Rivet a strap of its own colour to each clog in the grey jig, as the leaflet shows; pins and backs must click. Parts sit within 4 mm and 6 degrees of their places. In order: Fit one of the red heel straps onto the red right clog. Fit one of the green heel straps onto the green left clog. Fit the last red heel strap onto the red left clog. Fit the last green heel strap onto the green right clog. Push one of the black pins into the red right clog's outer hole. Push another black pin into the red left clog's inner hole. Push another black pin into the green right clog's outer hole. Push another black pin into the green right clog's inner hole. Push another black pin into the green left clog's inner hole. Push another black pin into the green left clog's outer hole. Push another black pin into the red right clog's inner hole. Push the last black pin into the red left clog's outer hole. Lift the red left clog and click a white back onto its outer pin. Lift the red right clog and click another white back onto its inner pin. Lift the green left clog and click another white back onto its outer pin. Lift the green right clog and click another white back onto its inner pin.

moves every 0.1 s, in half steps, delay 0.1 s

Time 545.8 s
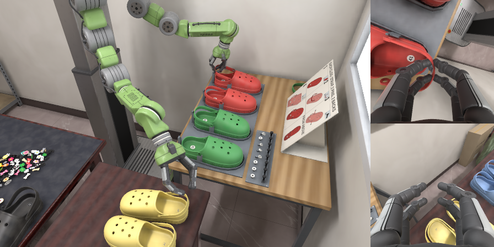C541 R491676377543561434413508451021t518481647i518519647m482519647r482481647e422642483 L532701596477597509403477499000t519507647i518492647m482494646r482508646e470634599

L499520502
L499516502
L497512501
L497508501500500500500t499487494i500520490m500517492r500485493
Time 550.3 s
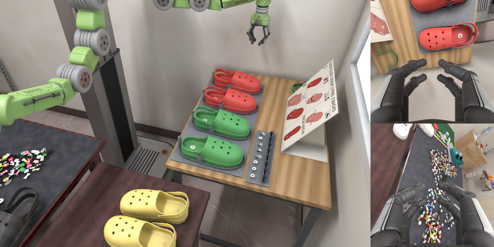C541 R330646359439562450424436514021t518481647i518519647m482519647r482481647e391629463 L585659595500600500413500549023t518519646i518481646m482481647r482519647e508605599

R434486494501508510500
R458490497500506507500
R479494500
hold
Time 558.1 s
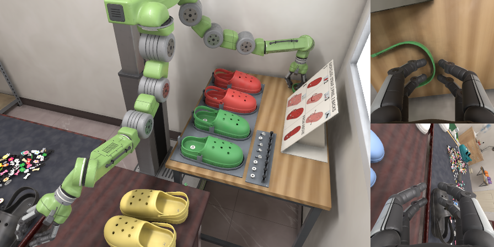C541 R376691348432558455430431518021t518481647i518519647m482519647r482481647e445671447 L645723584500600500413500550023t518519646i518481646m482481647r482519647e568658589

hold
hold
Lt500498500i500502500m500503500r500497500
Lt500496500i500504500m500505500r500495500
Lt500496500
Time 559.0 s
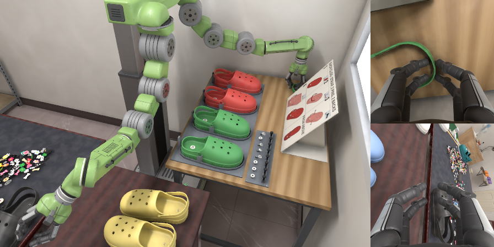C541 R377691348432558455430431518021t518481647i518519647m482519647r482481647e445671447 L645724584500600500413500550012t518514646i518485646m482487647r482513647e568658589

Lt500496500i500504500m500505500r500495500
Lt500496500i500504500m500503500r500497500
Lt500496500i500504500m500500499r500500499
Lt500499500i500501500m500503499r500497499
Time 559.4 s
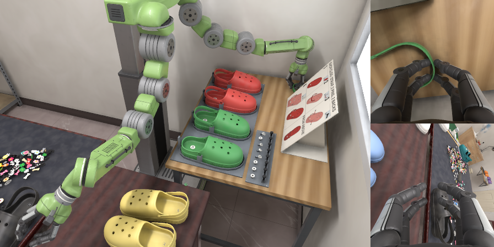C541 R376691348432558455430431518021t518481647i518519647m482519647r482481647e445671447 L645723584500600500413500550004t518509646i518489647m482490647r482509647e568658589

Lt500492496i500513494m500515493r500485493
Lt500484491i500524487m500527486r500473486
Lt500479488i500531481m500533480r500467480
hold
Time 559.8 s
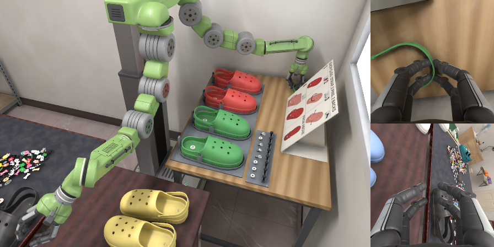C541 R377691348432558455430431518021t518481647i518519647m482519647r482481647e445671447 L645724584500600500413500550000t518507646i518491646m482492646r482508646e568658589

Lt500481489i500529482m500531481
Lr500469481
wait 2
L498492503
L498484503
L499476502
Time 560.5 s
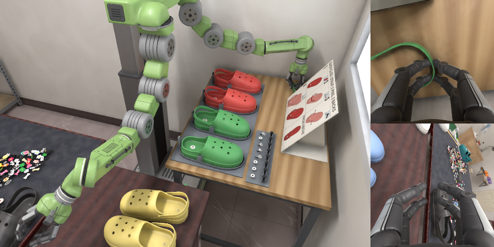C541 R377691348432558455430431518021t518481647i518519647m482519647r482481647e445671447 L645723584500600500413500550000t519507645i518492646m482493646r482508646e568658589

L499472502
L499470502
L499474502
L499480502
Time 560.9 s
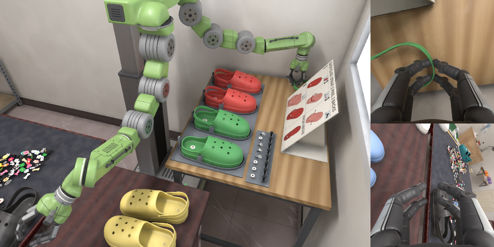C541 R376691348432558455430431518021t518481647i518519647m482519647r482481647e445671447 L645718584501600500413500550000t519507645i518492646m482493646r482508646e568657589

L499486502
hold
hold
hold
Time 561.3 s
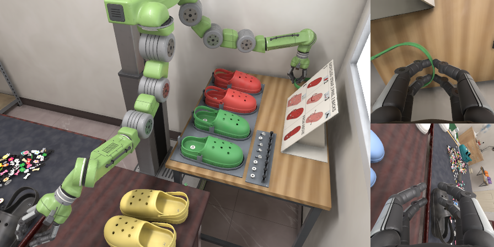C541 R377691348432558455430431518021t518481647i518519647m482519647r482481647e445671447 L645715584500600500413500550000t519507645i518492646m482493646r482508646e568656589

R499496502 L496494502
R499484502e500486500 L496484502e500488500
R499468502e502468501 L499470502e503472499
R498454503e500458500 L501456503e503458499
R498448503e501456498 L499448502e503454499
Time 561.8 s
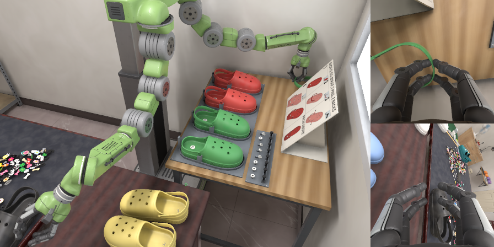C541 R377687347432557455430431518021t518481647i518519647m482519647r482481647e445668447 L645711584500600500413500550000t519507645i518492646m482493646r482508646e568653589

R499450502e501456498 L497452501e501454498
R499454502e501456498 L499454502e501454498
R501458503e502458501 L498458503e500456500
R500456504e502458501 L498456503e500456500
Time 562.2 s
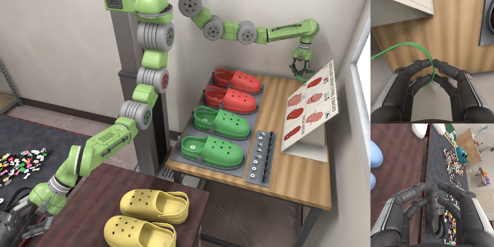C541 R377677347432557455430431518021t518481647i518519647m482519647r482481647e445658446 L645701584500600500413500550000t519507645i518492646m482493646r482508646e568643589

R498454503e500456500 L498454503e501456498
R498454503e500456500 L499454502e503456499
R499458502e500458500 L499458502e503458499
R499466502e502462501 L499466502e501460498
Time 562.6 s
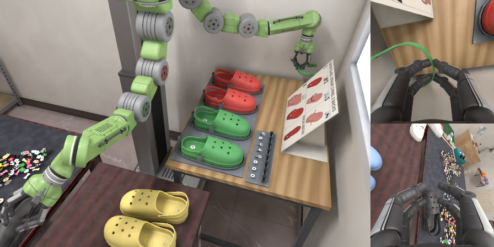C541 R377667348432557455430431518021t518481647i518519647m482519647r482481647e445649447 L645691584500600500413500550000t519507645i518492646m482493646r482508646e568634589

R499474502e502468501 L498476503e500468500
hold
hold
L499500502
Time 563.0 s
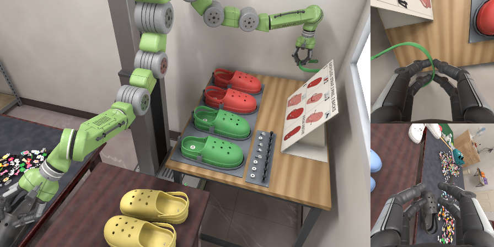C541 R377663348432558455430431518021t518481647i518519647m482519647r482481647e445643447 L645686584500600500413500550000t519507645i518492646m482493646r482508646e568628589

hold
hold
B498500500
B490498500
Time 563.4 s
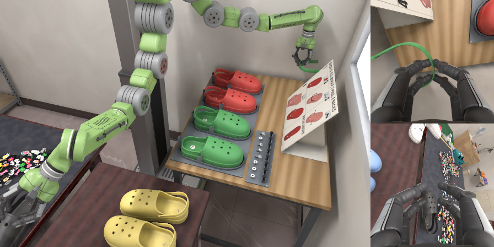C541 R377663348432558455430431518021t518481647i518519647m482519647r482481647e445643447 L645686584500600500413500550000t519507645i518492646m482493646r482508646e568628589

B476495500
B462491500
B451489500
B444487500
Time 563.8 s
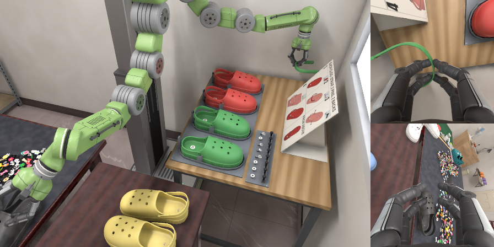C541 R369662349431557455430430518021t518481647i518519647m482519647r482481647e436643448 L637688585500600500413500550000t519507645i518492646m482493646r482508646e558628590

B442487500
B444487500
B452489500
B464492500
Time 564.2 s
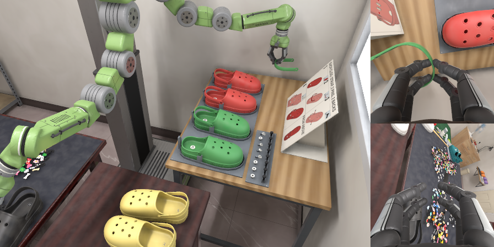C541 R341663352432558455430431518021t518481647i518519647m482519647r482481647e411643451 L610685588501600500413501550000t519507645i518492646m482493646r482508646e534628593

Li501529482m501530482r501469481 B477495500
hold
hold
hold
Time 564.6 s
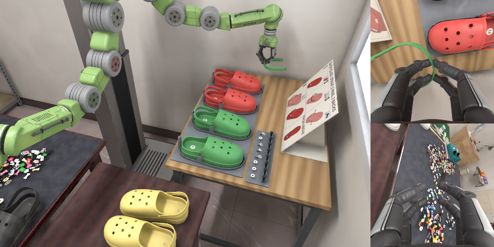C541 R330663353432558455430431518021t518481647i518519647m482519647r482481647e400643452 L599686590501600500413501550000t519507645i518492646m482493646r482508646e523628594

hold
Li501529482m501530482r501469481
Li501529482m501530482r501469481
Li501529482m501530482r501469481
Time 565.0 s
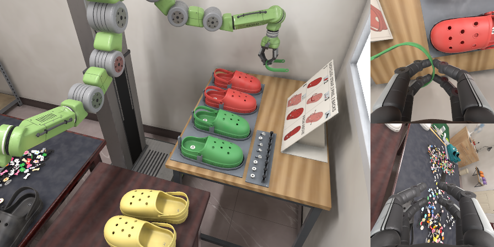C541 R333662353432557455430431518021t518481647i518519647m482519647r482481647e400643452 L601687589500600500413500550000t519507645i518492646m482493646r482508646e523628594

Li501529482m501530482r501469481
Lt499481490i501529482m501530482r501469481
Li501529482m501530482r501469481
L495498497i501529482m501530482r501469481
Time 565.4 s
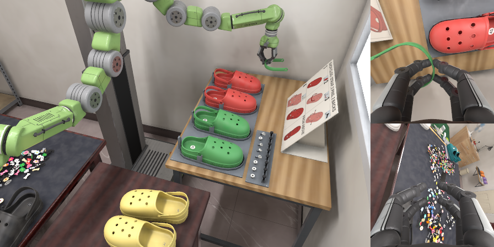C541 R332663353432558455430431518021t518481647i518519647m482519647r482481647e400643452 L600686590500600500413500550000t519507645i518492646m482493646r482507646e523628594

L476494474t499481489i501529481m501530481r501469480
L455492446499502502500i501529481m501530481r501469481
L437490422500502504500i501529482m501530482r501469481
L425488406499502506500i501529482m501530482r501469481
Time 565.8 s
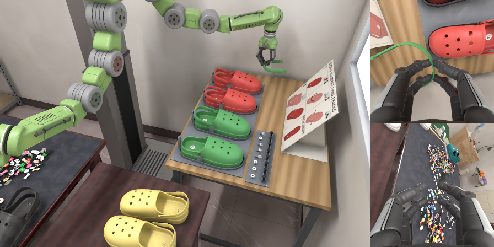C541 R332662353432557455430431518021t518481647i518519647m482519647r482481647e400643452 L596686584500600500414500551000t518507646i518492645m482493646r482507646e519631592

L418488397500504507500i501529482m501530482r501469481
L415486395500504507500i501529482m501530482r501469481
L412486396499504506500i501529482m501530482r501469481
L409486397499504506500i501529482m501530482r501469481e452502459
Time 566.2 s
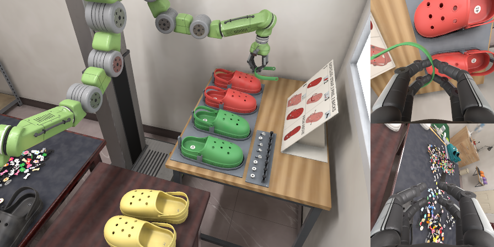C541 R332663353432558455430431518021t518481647i518519647m482519647r482481647e400643452 L579683562497600500415497553000t518507646i518492645m482493646r482507646e508633583

L408486396500504507500i501529482m501530482r501469481
L409484397500504507500i501529482m501530482r501469481
L408486399i501529482m501530482r501469481
L406488399499504506500i501529482m501530482r501469481
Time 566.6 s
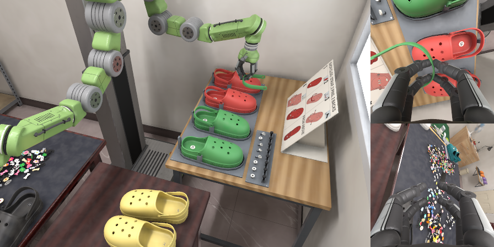C541 R332663353432558455430431518021t518481647i518519647m482519647r482481647e400643452 L560680540493600501417494555000t518507646i518492645m482493646r482507646e498632575

R498498503 L403490400500504507500i501529482m501530482r501469481
L403490400500504507500i501529482m501530482r501469481e469486457
L403494400500504507500i501529482m501530482r501469481
L404498403500506507500i501529482m501530482r501469481
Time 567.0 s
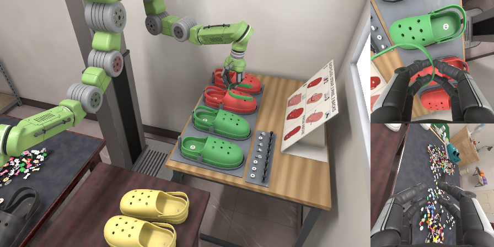C541 R332663353432558455430431518021t518481647i518519647m482519647r482481647e400643452 L540678517490599502419491557000t518507646i518492645m482493646r482507646e489629567

L403500405499506506500i501529482m501530482r501469481
L400506405499506506500i501529482m501530482r501469481
Re499496497 L399512407501506505500i501529482m501530482r501469481e474496446
L399522411501506505500i501529482m501530482r501469481e476500442
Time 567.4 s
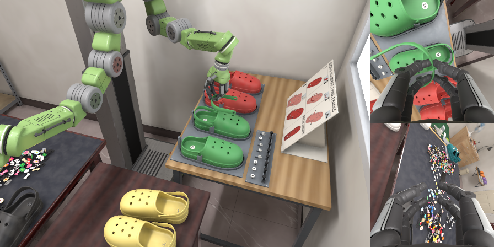C541 R332663353432558455430431518021t518481647i518519647m482519647r482481647e400643452 L519678496486599503422487561000t518507646i518492645m482493646r482507646e483626557

Re499498497 L403536416500508507500i501529482m501530482r501469481e476504442
L409548426502508508500i501529482m501530482r501469481
L421554441500508507500i501529482m501530482r501469481
L437554457501508505500i501529482m501530482r501469481
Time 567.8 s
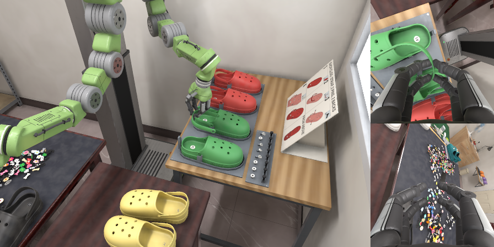C541 R332663353432558455430431518021t518481647i518519647m482519647r482481647e400643453 L498686478481598507426481564000t518507646i518492645m482493646r482507646e478626544

L458546473500506504500i501529482m501530482r501469481
L475532488i501529482m501530482r501469481
L489516498i501529482m501530482r501469481
Li501529482m501530482r501469481
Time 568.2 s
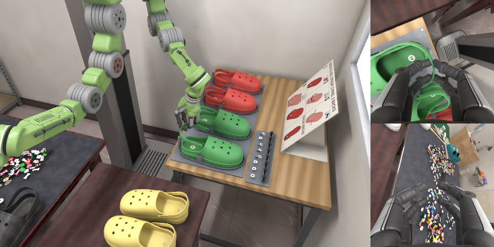C541 R332663353432558455430431518021t518481647i518519647m482519647r482481647e400643453 L488696471478597509429478567000t518507646i518492645m482493646r482507646e475628538

L501498503i501529482m501530482r501469481
Li501529482m501530482r501469481
L499500502i501529482m501530482r501469481
L499508502500502500500i501529482m501530482r501469481
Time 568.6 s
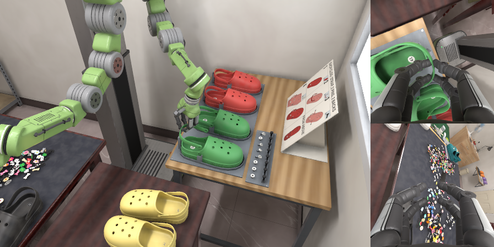C541 R332663353432558455430431518021t518481647i518519647m482519647r482481647e400643453 L488696471478597509429478567000t518507646i518492645m482493646r482507646e475629538

L498516503i501529482m501530482r501469481
L498520503i501529482m501530482r501469481
L499522502i501529482m501530482r501469481
L499522502i501529482m501530482r501469481
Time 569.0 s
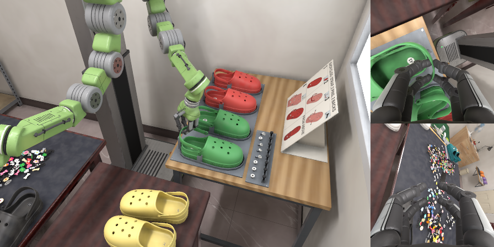C541 R332663353432558455430431518021t518481647i518519647m482519647r482481647e400643453 L488700471478597509430478568000t518507646i518492645m482493646r482507646e475630537

L498520503500500500500i501529482m501530482r501469481
L498518503i501529482m501530482r501469481
L498516503i501529482m501530482r501469481
L499512502i501529482m501530482r501469481
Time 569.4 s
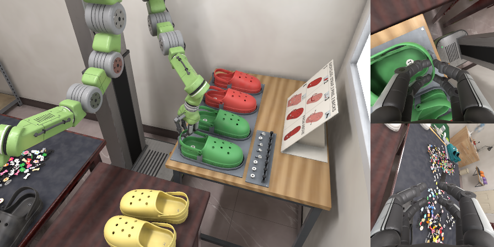C541 R332663353432558455430431518021t518481647i518519647m482519647r482481647e400643453 L488705471478597509430478568000t518507646i518492645m482493646r482507646e475632537

L499508502t500486493i501521489m501522489r501477488
Lt500496498i500507497m500507497r500493497
Lt500501500i500499500m500499500r500501500
Lt500501500i500499500m500499500r500501500
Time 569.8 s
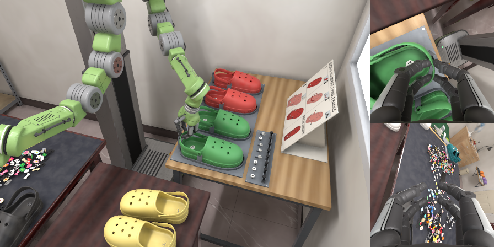C541 R332663353432558455430431518021t518481647i518519647m482519647r482481647e400643453 L488706470478597509430478568000t518508646i518491646m482492647r482508647e476632536

Lt500502500i500499500m500498500r500501500
Lt500502500i500499500r500502500
Lt500506500i500495499m500494499r500506499
Lt500507500i500493500m500493499r500507499
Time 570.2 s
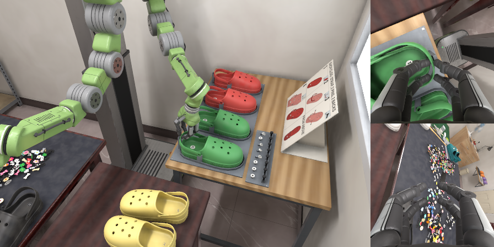C541 R332663353432558455430431518021t518481647i518519647m482519647r482481647e400643453 L488706470478597509430478568005t518510646i518489646m482489647r482511647e476632536

L500498504t500507501i500495501m500495500r500505500
Lt500502501i500498501
hold
hold
hold
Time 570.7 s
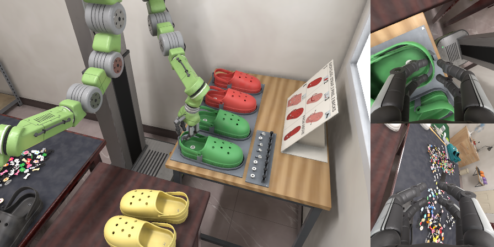C541 R332663353432558455430431518021t518481647i518519647m482519647r482481647e400643453 L488707471478597509430478568016t518516647i518484646m482484647r482516647e476632537

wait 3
L498498503
hold
hold
L498496503
L498488503
L500478504
L504470509
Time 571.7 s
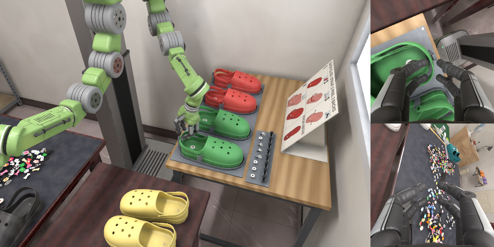C541 R332663353432558455430431518021t518481647i518519647m482519647r482481647e400643453 L488705471478597509430478568016t518516647i518484646m482484647r482516647e475632537

L512466516
L529464533e510498519
L547466550500502500500e516508532
L568474570499502502500
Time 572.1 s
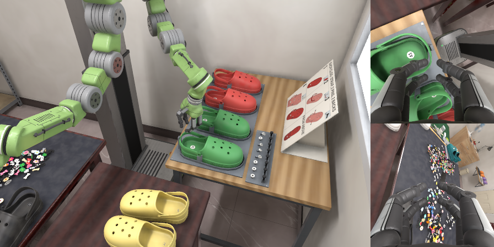C541 R332663353432558455430431518021t518481647i518519647m482519647r482481647e400643453 L493698475479597509430478568016t518516647i518484646m482484647r482516647e476631540

L583482585499502502500
L591488594499502502500
L595490596499504502500
L597492595498504503500
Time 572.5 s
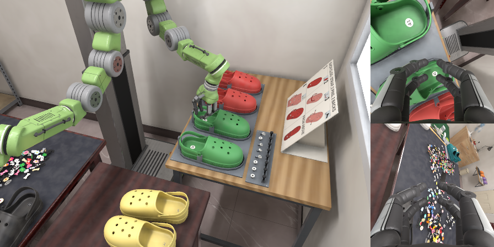C541 R332663353432558455430431518021t518481647i518519647m482519647r482481647e400642453 L510694493478597508431479569016t518516647i518484646m482484647r482516647e481633552

L597492595496502502500
Re499496497 L597494595496502502500e540508539
L597494595496504502500
L598494594496504502500
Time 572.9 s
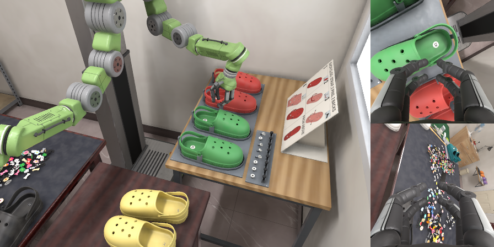C541 R332663353432558455430431518021t518481647i518519647m482519647r482481647e400642453 L531693513475597505433479571016t518516647i518484646m482484647r482516647e489635562

L598494594496504502500
L599492592495504501500
L599490589495504501500
Re499498497 L587490581495502501500e562488524
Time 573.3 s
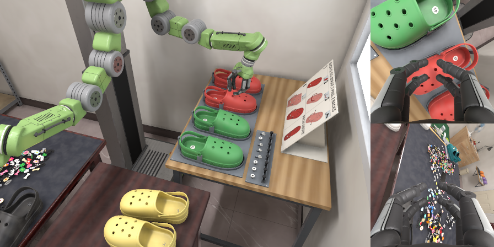C541 R332663353432558455430431518021t518481647i518519647m482519647r482481647e400642453 L553692533473596501436481574016t518516647i518484646m482484647r482516647e501633569

L574490568495502501500
L553492549496502502500
L532494532
L513498517
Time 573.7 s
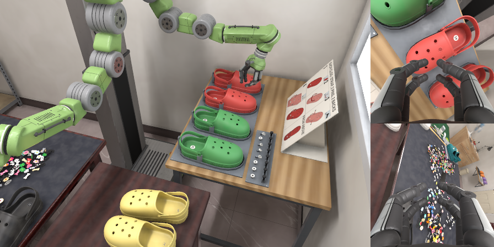C541 R332662353432557455430431518021t518481647i518519647m482519647r482481647e400642453 L567690545470595499438481576016t518516647i518484646m482484647r482516647e513629574

hold
hold
hold
L499498502
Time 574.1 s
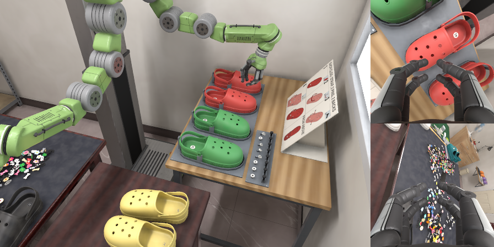C541 R332663353432558455430431518021t518481647i518519647m482519647r482481647e400642453 L568690546471596499437482576016t518516647i518484646m482484647r482516647e514629575

hold
B503500500
B511500500
B523500500
B534500499
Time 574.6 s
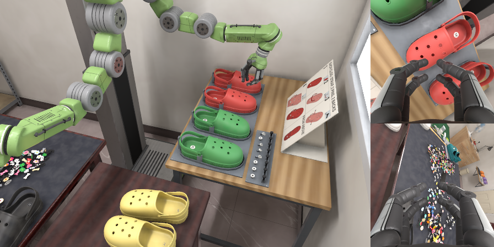C541 R333663353432558455430431518021t518481647i518519647m482519647r482481647e402642452 L569690546471596499437482576016t518516647i518484646m482484647r482516647e516629574

B543500499
B549501500
B551501500
B549500499
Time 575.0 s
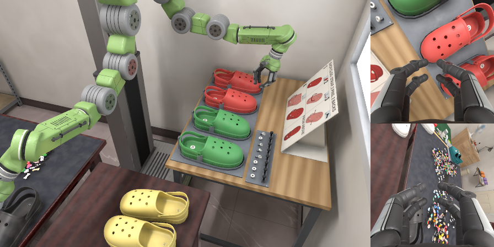C541 R349663347432558455430431518021t518481647i518519647m482519647r482481647e418642446 L586690540471596499437482576016t518516647i518484646m482484647r482516647e532629568

B542500499
B534500500
B524500500
L493496505498500499500 B511500500
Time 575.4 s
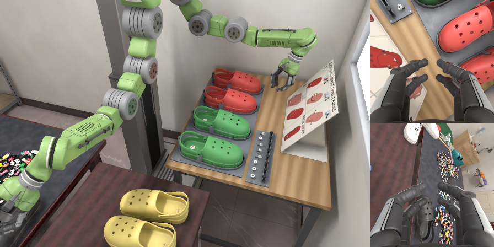C541 R367663341432557455430431518021t518481647i518519647m482519647r482481647e435642440 L604690533470595499438481576016t518516647i518484646m482484647r482516647e550629562

hold
hold
hold
hold
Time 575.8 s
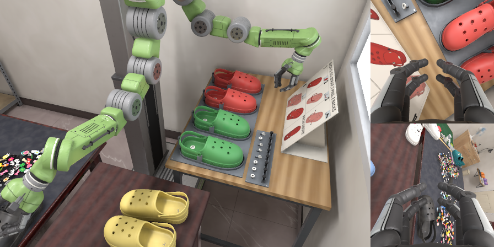C541 R369663340432558455430431518021t518481647i518519647m482519647r482481647e438642439 L606690533471596498438482576016t518516647i518484646m482484647r482516647e552629562

hold
hold
hold
hold
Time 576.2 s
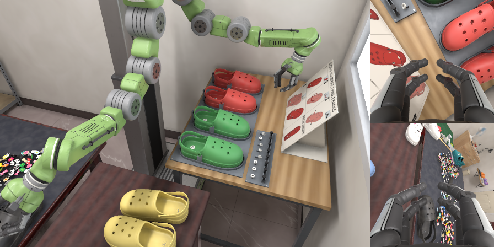C541 R370663340432557455430431518021t518481647i518519647m482519647r482481647e438642439 L606690532471596499438482576016t518516647i518484646m482484647r482516647e553629561

hold
R531488511504494514500t500499500
R572478516511486529500i500501500m500501500r500499500
R607472523516480540500
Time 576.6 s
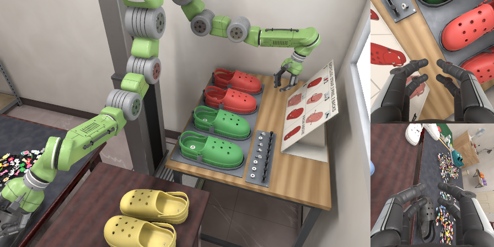C541 R371662340430556454432428516022t518481647i518519647m482519647r482481647e440643441 L606690532471596499438482576016t518516647i518484646m482484647r482516647e552629561

R623466527520478549500
R631466534524478555500
R633466538526478559500
R630470538530478559500
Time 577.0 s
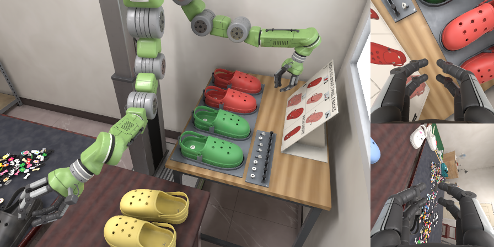C541 R396655346422537449459409495023t518481647i518520647m482520647r482480647e453652452 L607690533471596499438482576016t518516647i518484646m482484647r482516647e553629561

R627476541534482561500
R621480542537484560500
R618484543537486560500
R612486546538488559500
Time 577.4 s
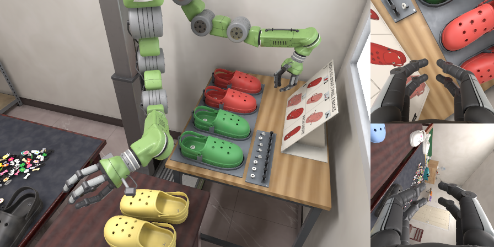C541 R423649354419515444503405469023t518481647i518520647m482520647r482480647e462658463 L606690532471596499438482576016t518516647i518484646m482484647r482516647e552629561

R608492549541492561500
R603494550542494559500
R598498550542496559500
R593504551545496558500
